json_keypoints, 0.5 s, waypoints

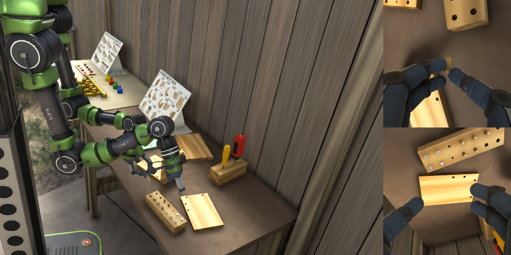R 509 -363 1064, 22 18 -96, -18 97 14, 55, tips 0 -37 145, 12 35 147, -12 35 146. L 437 -137 949, 50 -13 -86, -87 -13 -48, 1, tips 0 10 145, 12 -9 147, -12 -8 146. Base. Camera 257 -1195 1781, 28 83 -48, 96 -26 11
{"right": {"points": [482.6, -385.0, 1178.7, 516.1, -399.5, 1058.4, 502.8, -326.7, 1069.2], "thumb": [0.0, -36.8, 145.1], "index": [11.5, 35.0, 146.6], "middle": [-11.5, 35.1, 146.3]}, "left": {"points": [377.1, -120.7, 1051.6, 427.5, -137.9, 943.5, 446.1, -135.2, 953.9], "thumb": [0.0, 10.1, 144.9], "index": [11.5, -9.1, 146.7], "middle": [-11.5, -7.6, 145.9]}, "base": [0.0, 0.0, 0.000]}

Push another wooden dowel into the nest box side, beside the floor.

{"right": {"points": [482.8, -385.3, 1178.5, 516.5, -399.9, 1058.2, 503.1, -326.6, 1069.1], "thumb": [0.0, -37.1, 145.2], "index": [11.5, 34.7, 146.7], "middle": [-11.5, 34.9, 146.3]}, "left": {"points": [376.1, -79.3, 1037.0, 434.3, -118.5, 939.1, 447.2, -126.6, 952.1], "thumb": [0.0, 9.3, 144.5], "index": [11.5, -8.3, 146.1], "middle": [-11.5, -7.7, 145.8]}, "base": [-0.1, -0.2, 0.000]}
